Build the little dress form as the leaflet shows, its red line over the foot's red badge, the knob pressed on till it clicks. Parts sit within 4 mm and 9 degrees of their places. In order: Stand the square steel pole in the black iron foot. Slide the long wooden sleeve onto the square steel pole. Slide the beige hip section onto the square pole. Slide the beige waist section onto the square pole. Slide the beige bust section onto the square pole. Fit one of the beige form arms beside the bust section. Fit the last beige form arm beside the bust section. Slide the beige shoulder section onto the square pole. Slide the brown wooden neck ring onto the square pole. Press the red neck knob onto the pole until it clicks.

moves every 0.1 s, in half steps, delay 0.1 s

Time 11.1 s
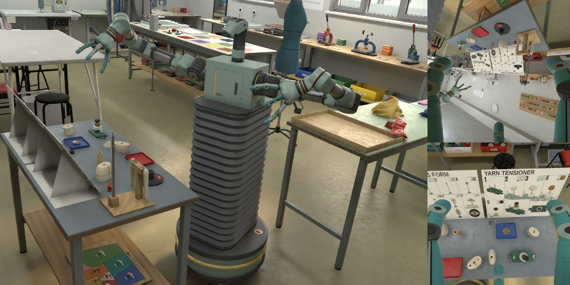C522 R356605742445573461480534592142t500418647i571541647m429541647e402599824 L555611642417554511523553418142t500582647i571459647m429459647e651612678

L494444482446508496500e485474486
L497450487454506496500
L498460491466504497500
L499472494476502497500
hold
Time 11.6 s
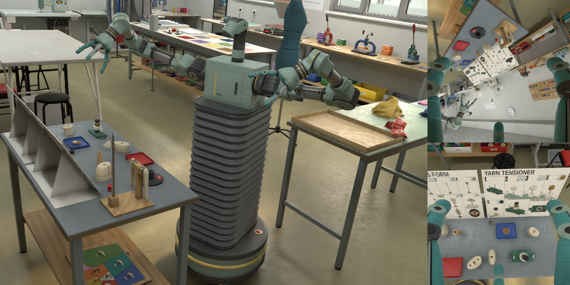C522 R356605742445573461480534592142t500418647i571541647m429541647e402598824 L553600638419558494518516403142t500582647i571459647m429459647e648606675

L502492500
hold
L502496502500500502500
hold
hold
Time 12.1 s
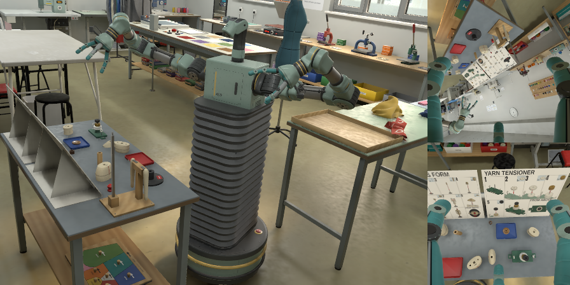C522 R356605742445573461480534592142t500418647i571541647m429541647e402598824 L553598637419558490518508402142t500582647i571459647m429459647e647606674

hold
L498498500496502499500
L491496494493504496500
L483492486485506493500
R502498502 L472488478480510489500
L461484473472514488500
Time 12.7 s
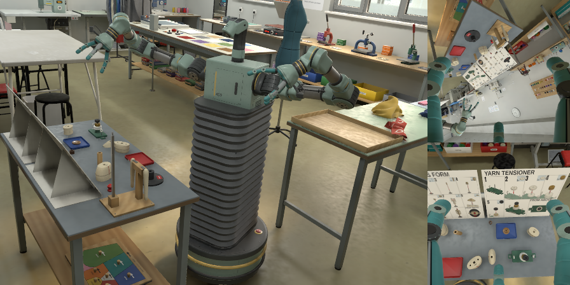C522 R356604742445573461480534592142t500418647i571541647m429541647e402598824 L552597636420558490516505401142t500582647i571459647m429459647e646604673

L448480468467518485500
L436480464461522483500
L425478461457524480500
L412478460451528479500e410458445
L400476462448532476500e397460445
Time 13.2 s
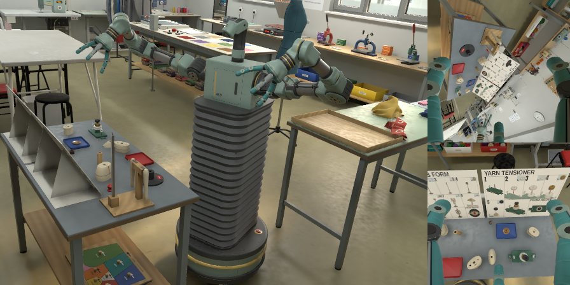C522 R356605742445573461480534592142t500418647i571541647m429541647e402598824 L539594627426565484499476403142t500582647i571459647m429459647e633596663

L389478465446534476500e387462447
L379478472446536476500e377462453
L371482480446538476500e370468459
L366486487446540474500e362472466
L362490494446542474500e358478475
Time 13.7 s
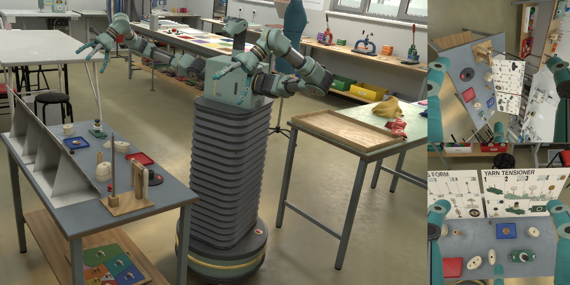C522 R356605742445573461480534592142t500418647i571541647m429541647e402599824 L512589619434571475466442426142t500582647i571459647m429459647e607587652

L360494504448542474500e356484483
L362500515452542475500e359492492
L366502524454540478500e363496501
L373508530458538478500e369502508
L382512536460536479500e376508514
